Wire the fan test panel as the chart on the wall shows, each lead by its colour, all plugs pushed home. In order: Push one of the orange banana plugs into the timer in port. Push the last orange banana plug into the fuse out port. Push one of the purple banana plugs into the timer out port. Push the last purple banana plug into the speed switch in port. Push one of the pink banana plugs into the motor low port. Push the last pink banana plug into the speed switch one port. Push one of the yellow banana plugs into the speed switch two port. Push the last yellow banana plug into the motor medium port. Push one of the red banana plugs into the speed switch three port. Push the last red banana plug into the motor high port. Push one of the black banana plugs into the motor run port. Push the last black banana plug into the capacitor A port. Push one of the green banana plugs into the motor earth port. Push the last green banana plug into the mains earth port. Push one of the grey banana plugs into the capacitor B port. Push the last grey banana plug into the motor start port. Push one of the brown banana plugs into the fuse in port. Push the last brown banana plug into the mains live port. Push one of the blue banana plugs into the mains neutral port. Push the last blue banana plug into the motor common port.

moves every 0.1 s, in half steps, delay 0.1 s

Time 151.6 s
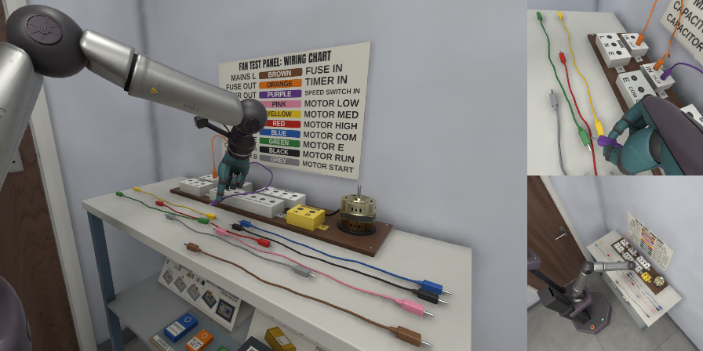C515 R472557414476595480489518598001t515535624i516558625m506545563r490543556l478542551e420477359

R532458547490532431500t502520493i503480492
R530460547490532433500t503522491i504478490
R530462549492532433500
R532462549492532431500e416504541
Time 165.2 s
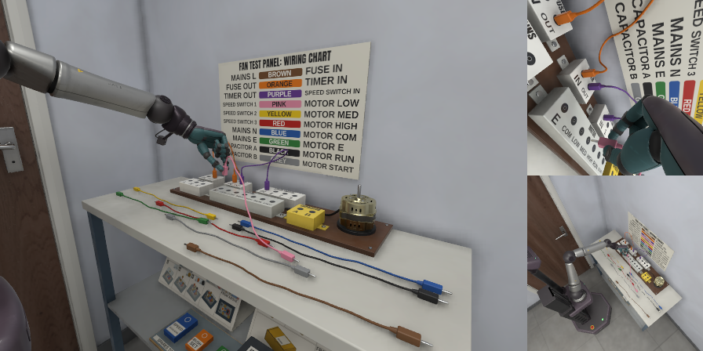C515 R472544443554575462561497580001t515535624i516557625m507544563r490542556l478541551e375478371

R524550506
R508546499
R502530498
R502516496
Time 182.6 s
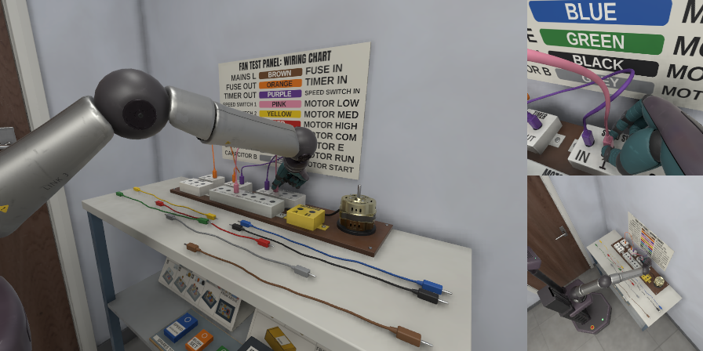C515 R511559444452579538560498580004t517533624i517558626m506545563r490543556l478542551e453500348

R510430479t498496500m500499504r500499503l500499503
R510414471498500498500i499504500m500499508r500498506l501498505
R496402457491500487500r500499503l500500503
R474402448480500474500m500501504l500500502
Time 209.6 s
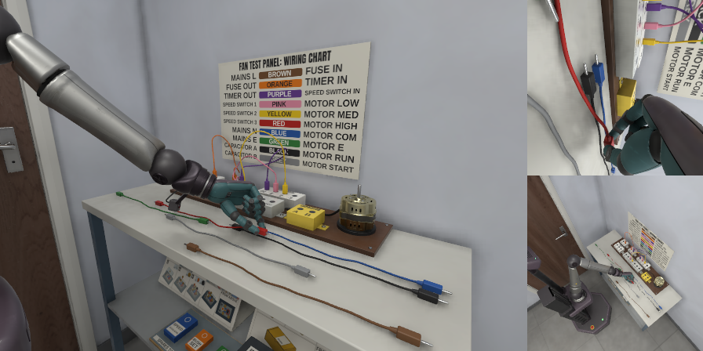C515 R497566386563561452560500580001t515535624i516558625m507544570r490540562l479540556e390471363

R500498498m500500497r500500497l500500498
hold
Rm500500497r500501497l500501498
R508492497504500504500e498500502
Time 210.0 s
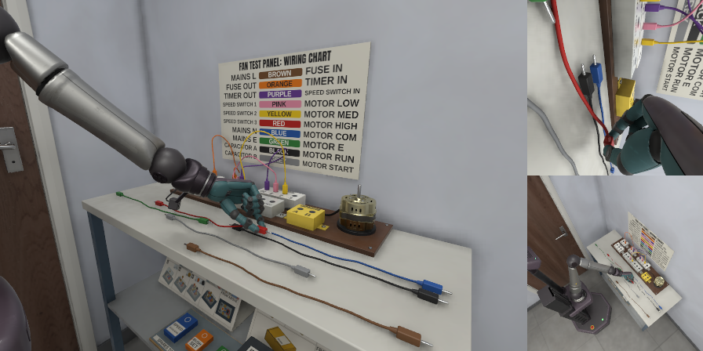C515 R497566386563561452560500580001t515535624i516558625m507544567r490540559l479540553e390471362

R524484496509500513500m500500497l500501498e506498497
R538474497514500519500r499501499e524492478
R546470498516500521500
R548466500518498522500m500501499r500501499
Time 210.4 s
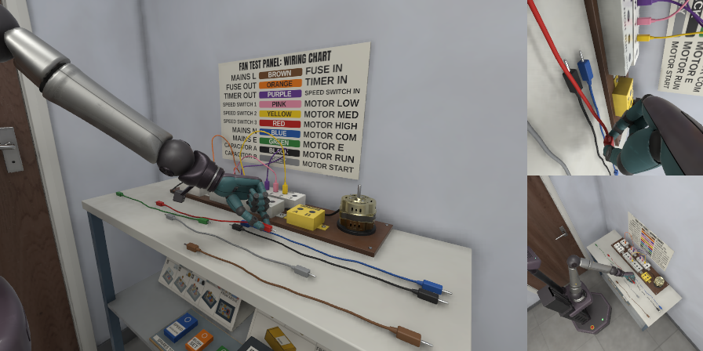C515 R501564386558568455561501579001t515535624i516558625m507544564r490542557l478541551e391471361

R548464500518498522500
R546464498518500522500
R544464500518500522500
R546464500518500522500e562498437
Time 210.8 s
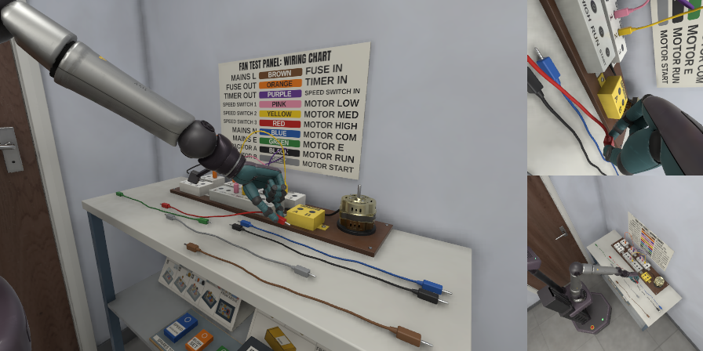C515 R509559386548579463561500579001t515535624i516558625m507545563r490542556l478541551e404467348

R556460499520500526500e567506441
R566456500525498532500e575514446
R574450500529498537500
R577444513536498543500
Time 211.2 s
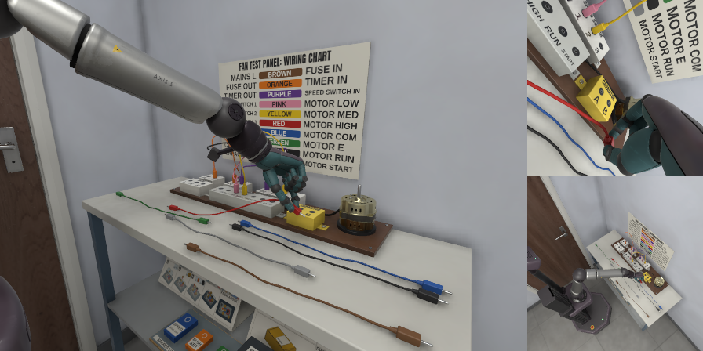C515 R518552387535590472561501579001t515535624i516558625m507545563r490542556l478541551e415468337

R576442530542498550500t502511496r499501499
R555450559546498554500
R529462587547500556500
R507472609545500556500
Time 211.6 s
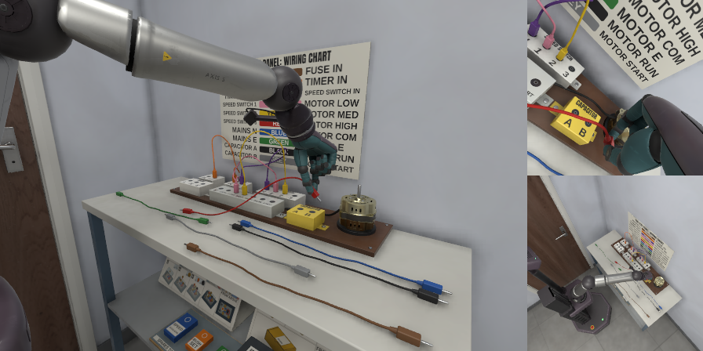C515 R528545393511599491560500580001t515535624i516558625m507545563r490543556l478541551e433475331

R494478620545500556500
R490482624545500556500
R490488622547502556500
R490508614544502552500
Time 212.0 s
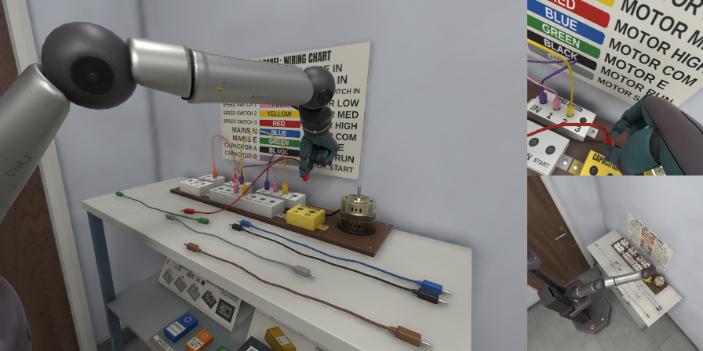C515 R527540416474594520560499580001t515535624i516558625m507545563r490543556l478541551e448489336

R489534601538502545500
R492556570525500532500
R495564538
R497556512505498508500
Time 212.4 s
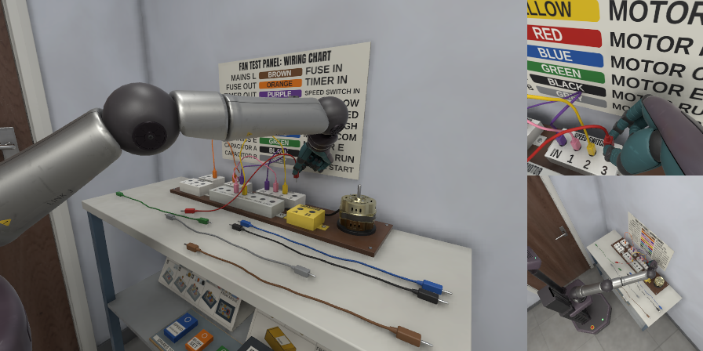C515 R525546432452579538561499579001t515535624i516558625m507545563r490543556l478541551e459505343

R498546502
R498528500
hold
R498502498
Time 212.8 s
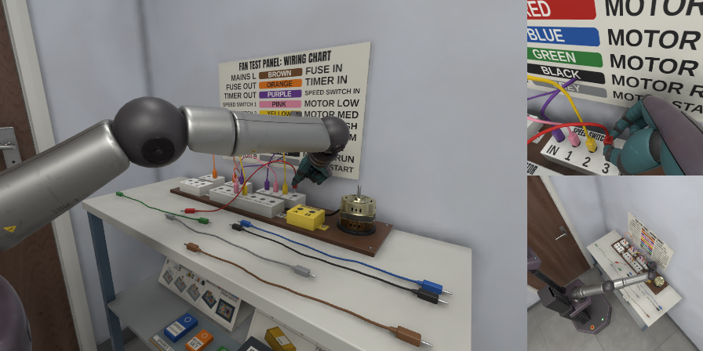C515 R525553433450578538560500580001t515535624i516558625m507545563r490543556l478541551e461509343

hold
hold
R498498500498500500500
hold
hold
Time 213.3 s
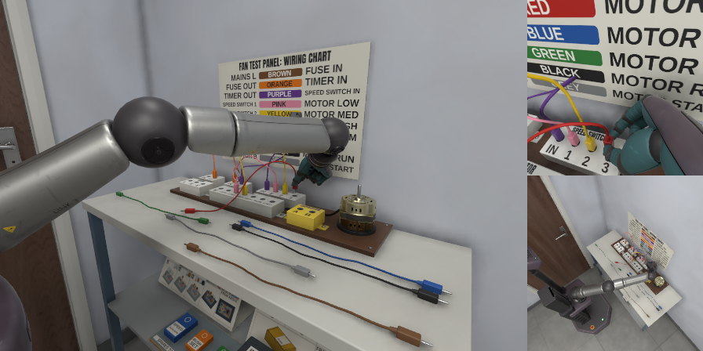C515 R525553433450578538560500580001t515535624i516558625m507545563r490543556l478541551e461509343

hold
R496504498
R496508498t503511497
R496512498
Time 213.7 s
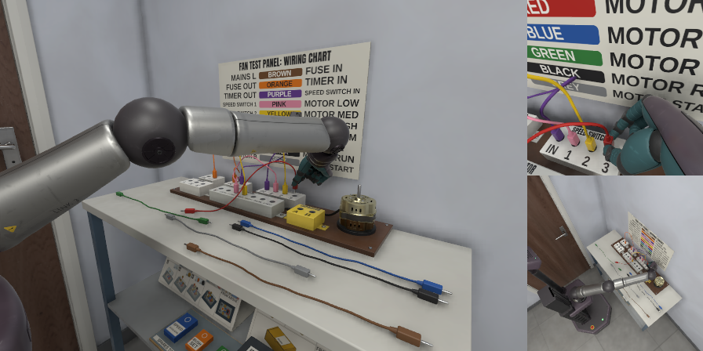C515 R525554433450578537560500580001t515535624i516558625m507545563r490543556l478541551e461510343

R496512498
R496514498
R498514500
R498512500
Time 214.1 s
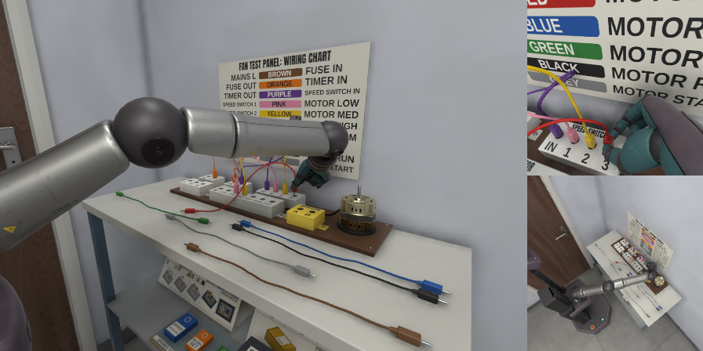C515 R525556433450578538560500580001t517535624i516558625m507545563r490543556l478541551e461510343

R498512500
Rt499511497
hold
hold
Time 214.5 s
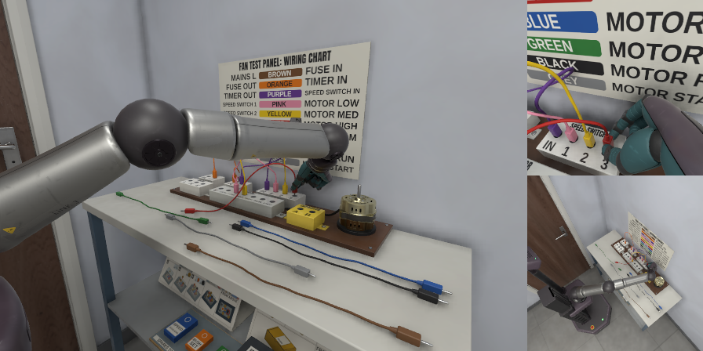C515 R525557433450578538560500580001t517535624i517558625m507545563r490543556l478541551e462510343

hold
R498508500t500514495i501487495r500500501
R498510500t502524490i504478490m500500501l500500501
Rt502529487i505473487
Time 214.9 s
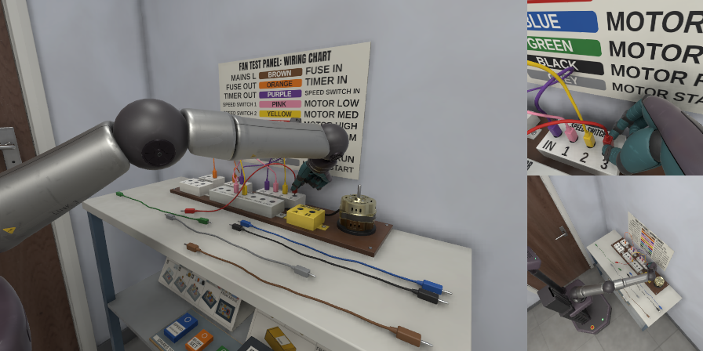C515 R525557433450578538560500580001t517535624i516557625m507545563r490543556l478541551e462510343

R496508500t503529487m499500500
Rt502528487m500500499r500500499l500500499
Ri505472486
hold
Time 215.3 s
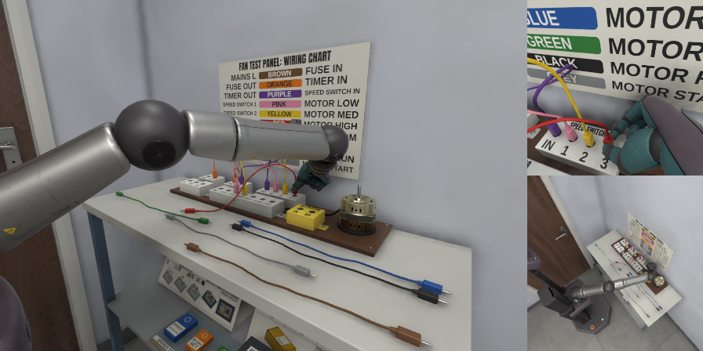C515 R525558433450578538560500580000t517536624i516557625m506545563r490543557l478541552e462510343

hold
R496510500
R496516500
R496520500
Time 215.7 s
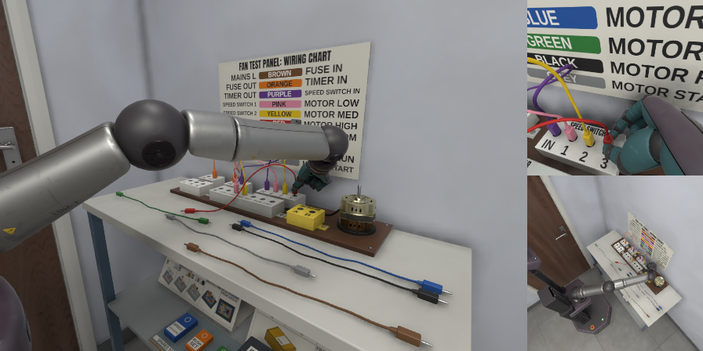C515 R525558433450578538560500580000t517537624i517558625m507545563r490542556l478541551e462510343

R496524498
R494526499
R494528499
R494526499
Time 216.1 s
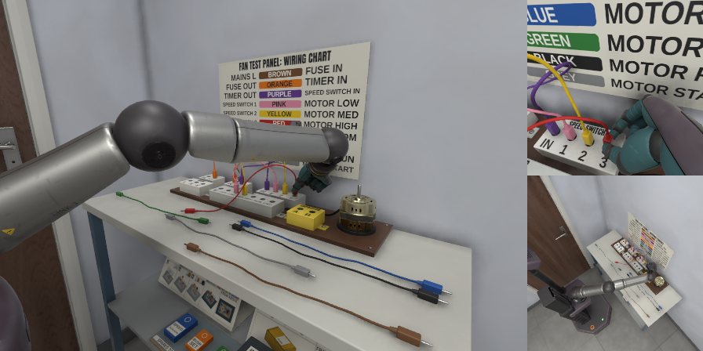C515 R525559433450578539561499580000t518537624i517558625m507545563r490542556l478541551e462511342

hold
hold
R496508498t500514495i502485494
R498498498t499500500i500499500
R498494498t500498500i500502500
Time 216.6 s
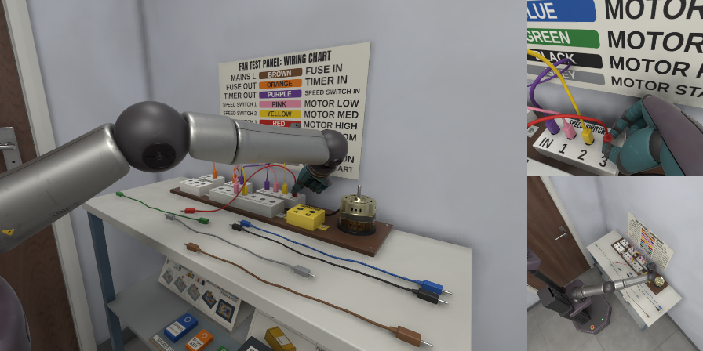C515 R525560433450578539561499580000t518537624i517558625m507545563r490542556l478541551e462511342

R500490496t500496500i499504500
R503474490500500498500t499494500i499506500m500499503r500499502l500500501
R508456481502502498500t498493500i498506500m500499507r500497503l501498505
R509436469t497496500i498503500m500498507r500498506l501499504
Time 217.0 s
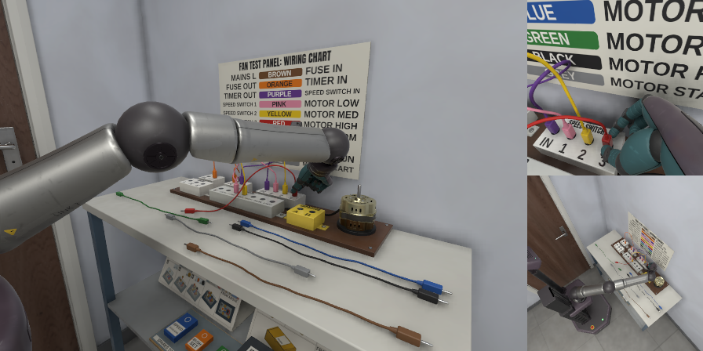C515 R525558433450578537560500580007t518532624i517563625m507545563r490542556l477541551e462511343

R502424456502498498500m499500506r500499504l501499506
R467430441500490500500m499500505
R426446426500480500500m500500502r500500502l501499504
R390468421500472502500m500500502r500500502l500500502
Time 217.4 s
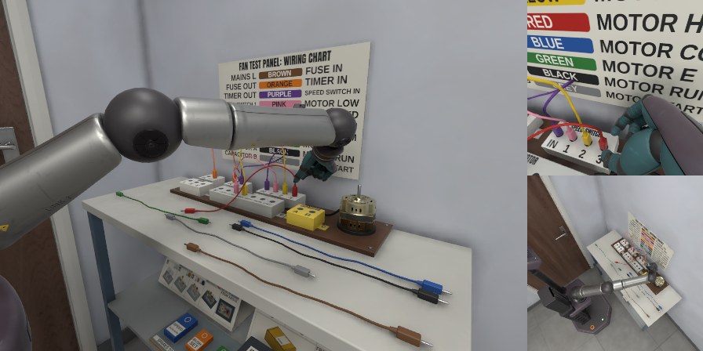C515 R526549427451578538560499580012t515528624i515566625m506543571r490540562l478540557e460505338

R372484423500468502500r500500502
R361496438500464502500r500500502
R353504456500462502500r500500502l501500500
R350508491500462502500r500500502
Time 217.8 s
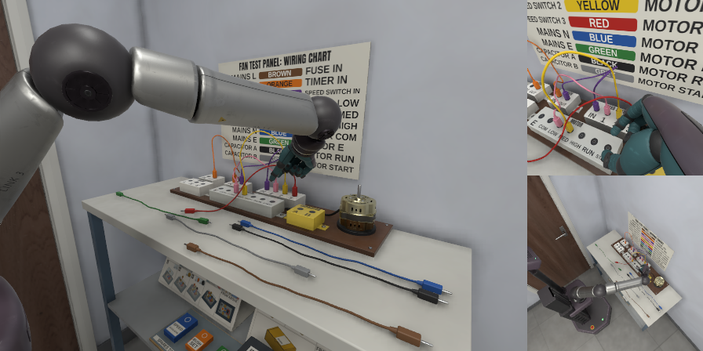C515 R506543413444578529545499589012t515528624i515566625m506543573r490540564l478540559e451491325

R351512526498464502500
R353514554500466502500m500500501
R354516566500466502500
R356516570500468502500
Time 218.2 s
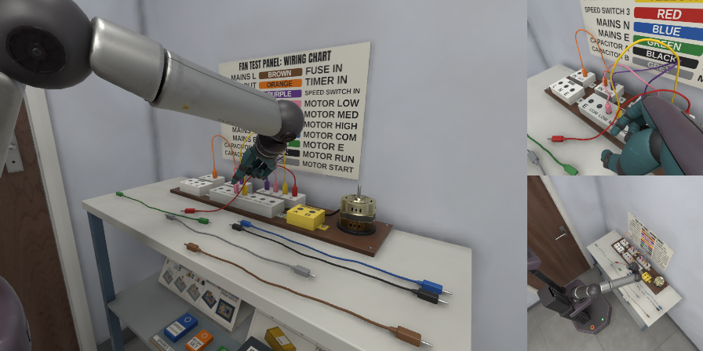C515 R481545414439577517526500597012t515528624i515566625m506543574r490540566l479539559e444483323

R360520570500468502500
R374544564500472502500
R395572553500476500500
R431590532500484500500
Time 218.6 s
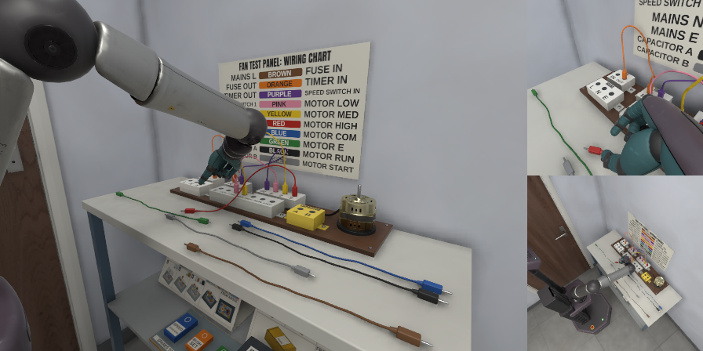C515 R457549425436577505507500600012t515528624i515566625m506543574r490540566l479539559e442482329

R462592517
R486578503
R496562500
R500544498
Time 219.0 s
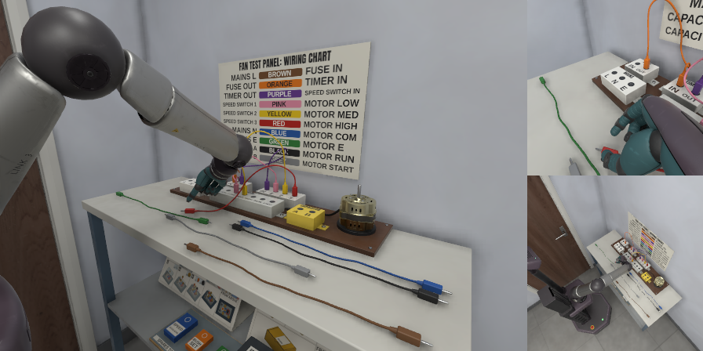C515 R449564430436576500500500600012t515528624i515566625m506543574r490540566l479539559e447487333

R500530498
R500516498
hold
hold
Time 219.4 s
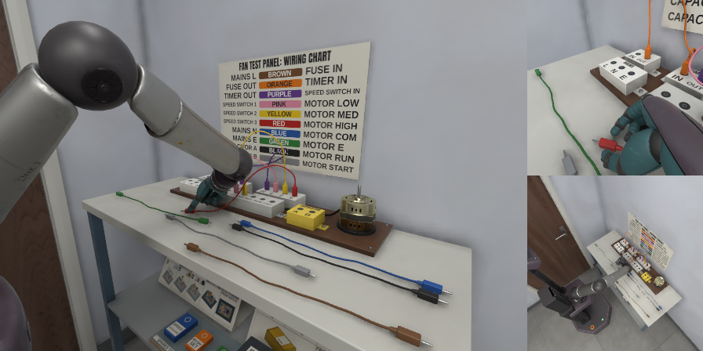C515 R449571430436577500500500600012t515528624i515566625m506543574r490540566l479539559e449489334

hold
hold
hold
R498498500
R496498500
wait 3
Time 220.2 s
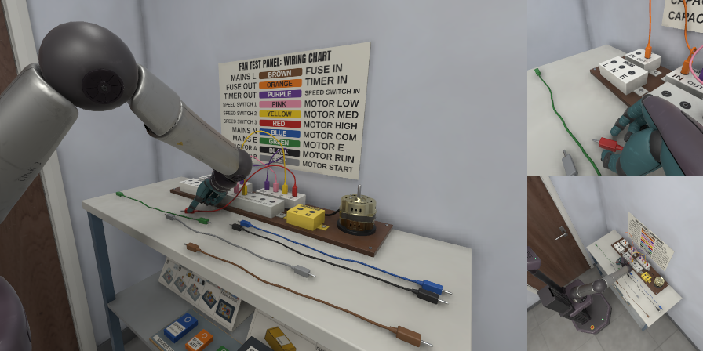C515 R448571430436577500500500600012t515528624i515566625m506543574r490540566l479539559e449489334

R498504500502502500500t500504500i501495500
R498510502
Ri500495500
R500506500500502500500t500503500i500495500
Ri500495500
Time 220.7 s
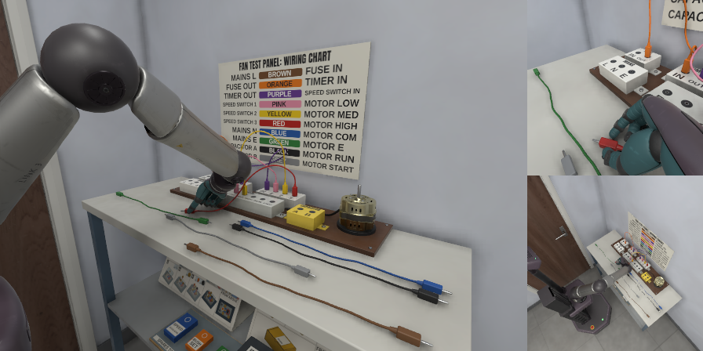C515 R448572430436576501501500600006t515532624i516561625m506543574r490540566l479539559e450490334

Rt500503500i501495500
Rt499499500i500498499
R500498498t500504499i501495498m500500499r500500499
R502488498t500509497i501491496m500500497r500500497l500500497
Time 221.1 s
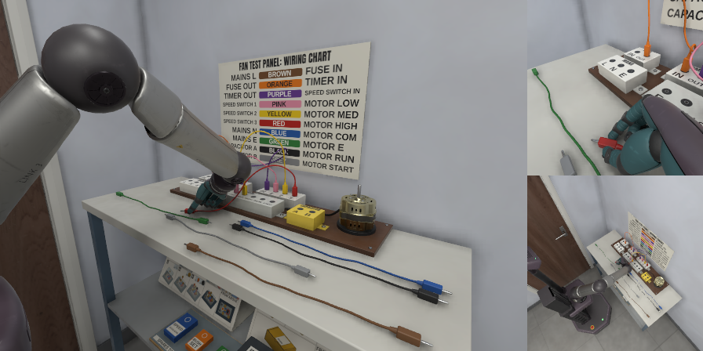C515 R448572430436576501502500600003t515533624i516558626m506543574r490540566l479539559e450490334

R504476498t501512496i502489496
R508460499m500500497r500500497
R510454499m500500497r500500497l501501498
R508464499m500500497l501501498
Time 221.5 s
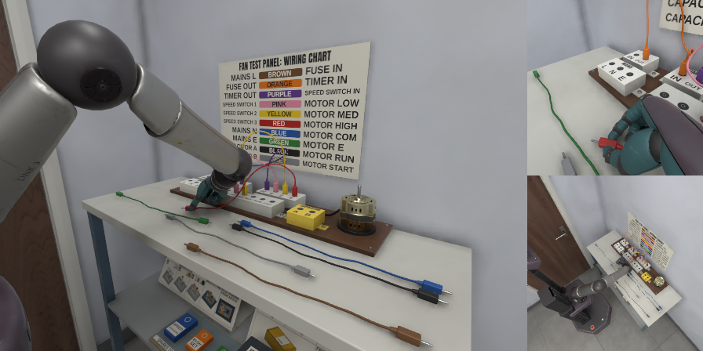C515 R449569430436577501502500600001t515534624i516556625m506543571r490540563l479540557e449489333

R504480498m500500497r500500497l501501498
Rm500500497r500501497l500500498
hold
Rm500500497r500501498l500500498
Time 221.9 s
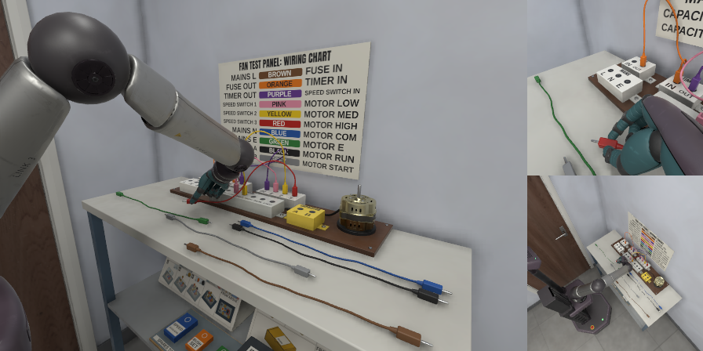C515 R450565430436577502502500600001t515534624i516556625m506544568r490540560l479541554e447487333

hold
R504494496497502492500t502511497m500500497r500501498l500501498
R512486495492508479500
R523474492487514463500
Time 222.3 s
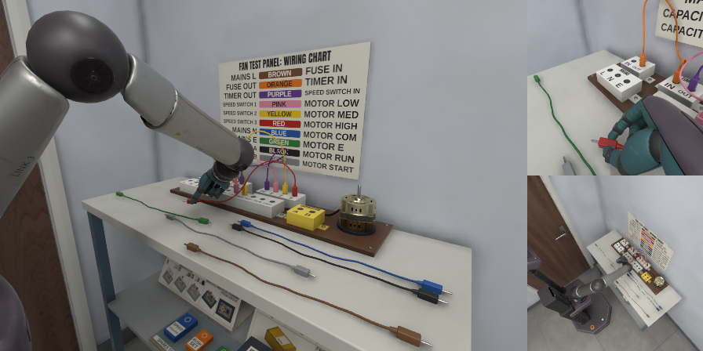C515 R451565430437578501503501600001t515534624i516556625m507544564r490541557l478541552e447487333

R529466488480520448500m500501499r499502499
R535462487477524438500
R539460487475526434500
R539458487476526432500
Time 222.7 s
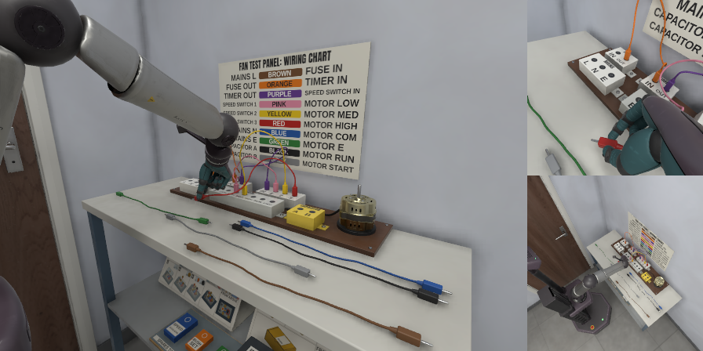C515 R457560428463593497516509598002t516534624i516557625m507545563r490543556l478542551e434476334

R541460487474526432500
R539460487474526432500
R541462489474528430500
R541462491476526430500
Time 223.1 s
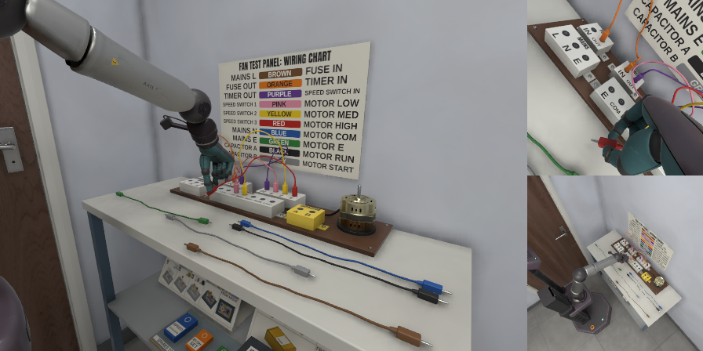C515 R465555426500599485535514593002t516534624i516557625m507545563r490543556l478542551e415468337

R543464494476526430500
R552464502476526432500
R565466519474526432500
R579472539474526432500
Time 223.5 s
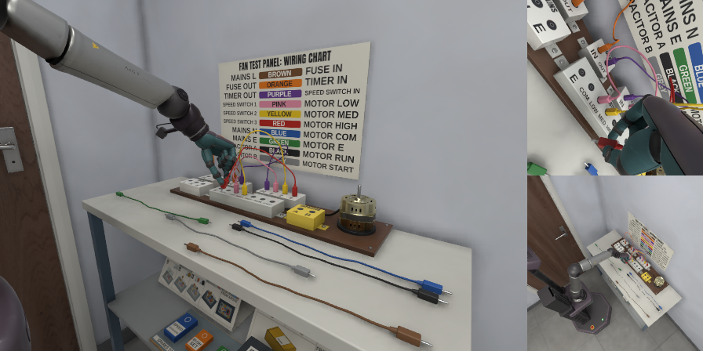C515 R475548425534589469554508584002t516534624i516556625m507545563r490543556l478542551e403466343

R589482558475524434500
R580504557481520444500e516560616
R553532541487512463500
R527548518
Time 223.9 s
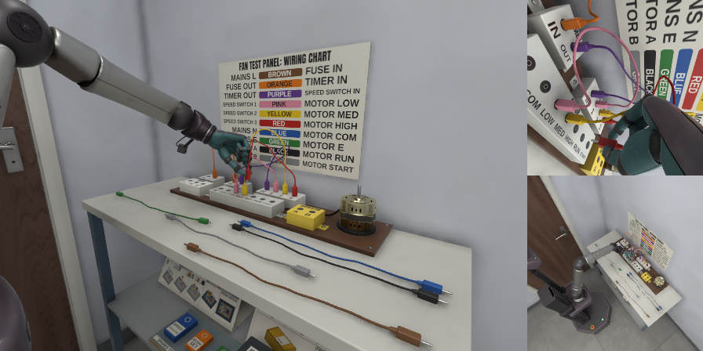C515 R489546433556568453566498575002t516534624i516556625m507545563r490543556l478542551e404473361

R510548505
R502536498
R500522498
hold
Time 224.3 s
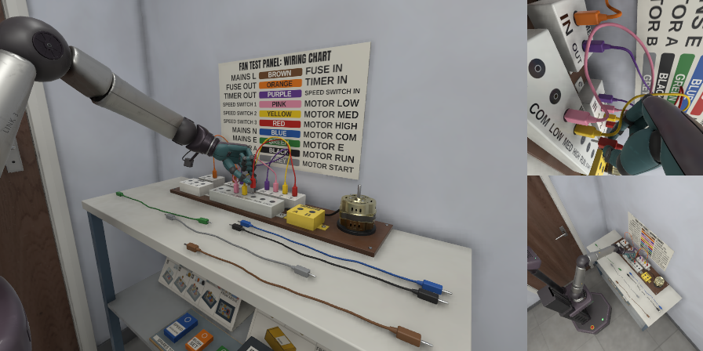C515 R491553434559564451566496575002t516534624i516557625m507545563r490543556l478542551e405477369

hold
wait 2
R500498496500502500500
hold
R500502496
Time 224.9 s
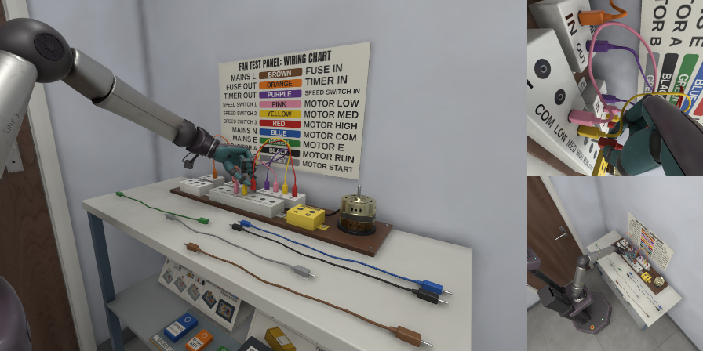C515 R491554434559564451567496574002t516534624i516557625m507545563r490543556l478542551e405478369

R501506494
R502512494
R500514496
R500516498
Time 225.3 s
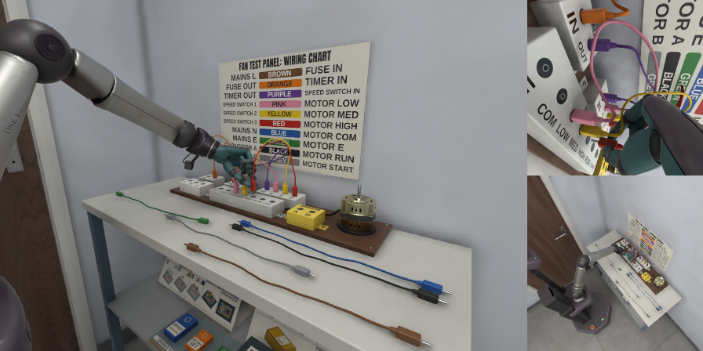C515 R491555434559564451567496574002t516534624i516557625m507545563r490543556l478542551e405478370

R500514498
R500510496
hold
hold
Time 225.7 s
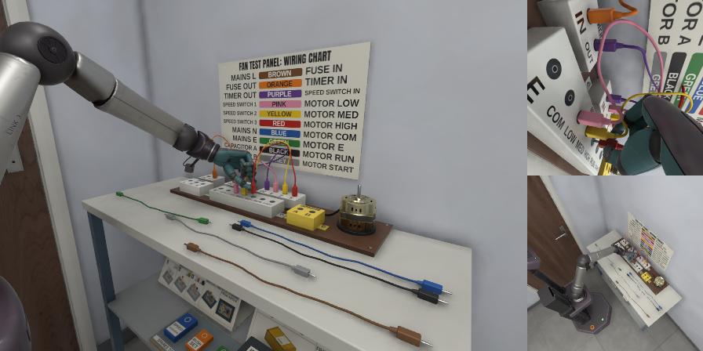C515 R491557434559564451567495574002t515534624i516557625m507545563r490543556l478542551e405479371

hold
R500508496500500500500t502518494i503481493m500500501r500500501
R500512496t503527488i505472486
Rt504528488
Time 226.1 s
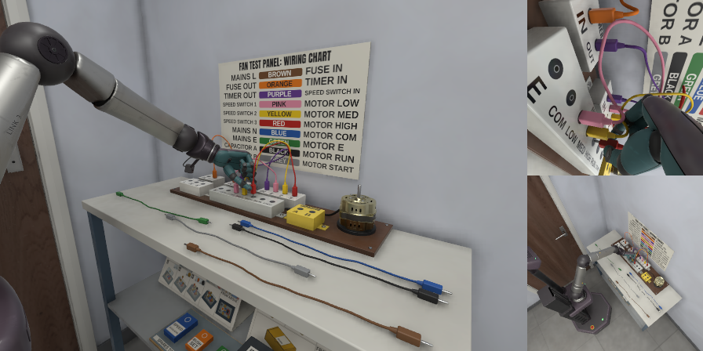C515 R491557434559564451567495574001t514535624i516556625m507545563r490543556l478542551e405479371

Rt504528488i506471485r500500499
Rm500500499
hold
hold
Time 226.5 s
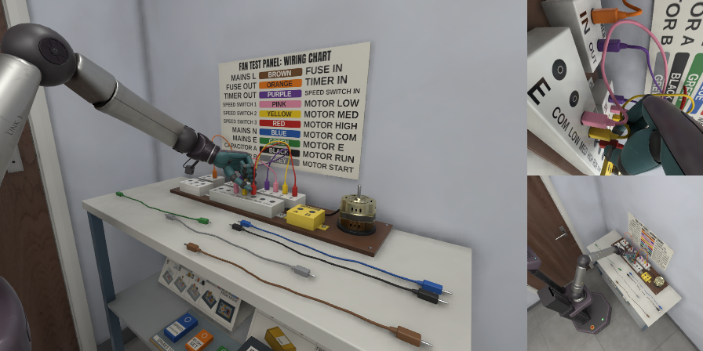C515 R491558434559564451567495574000t514535624i516556625m507545563r490543556l478542551e405479371

R499510492t505529487
R497514492
R497520490
R499524490
R499526490
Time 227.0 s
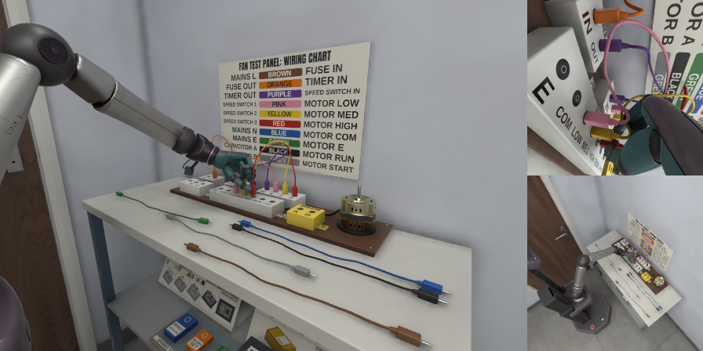C515 R491558434559564451567495574000t514536623i516556625m507545562r490543556l478542551e405479371

R499528492
hold
R501522490
hold
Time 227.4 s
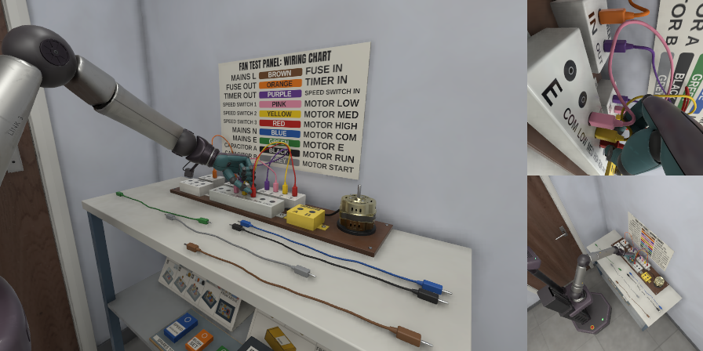C515 R491560434559564451567494574000t513536623i516557625m507545562r490543556l478542551e405480372

hold
R501508494t505525489i505472486m500500502r500500501
R500498498t504514496i503485494m500498504r500498503l501498502
R498494498t502500500i500500499m500497508r500498505l501498505
R496490500t501495501i498506500m500498510r500498508l501498507
R490478501i498507500m500500510l500499506
